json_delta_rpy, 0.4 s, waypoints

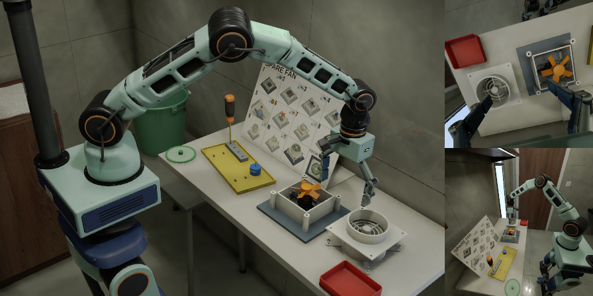R 519 -341 145, 0 -1 -100, -2 100 -1, 130. Base. Camera -381 -992 955, 51 67 -54, 80 -61 0

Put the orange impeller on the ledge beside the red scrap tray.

{"arm": {"position": {"x": -12.6, "y": 112.3, "z": 1.5}, "rotation": {"roll": 0.4, "pitch": 0.3, "yaw": 0.0}}, "base": {"forward": -0.3, "left": 0.1, "turn_left": 0.0}}
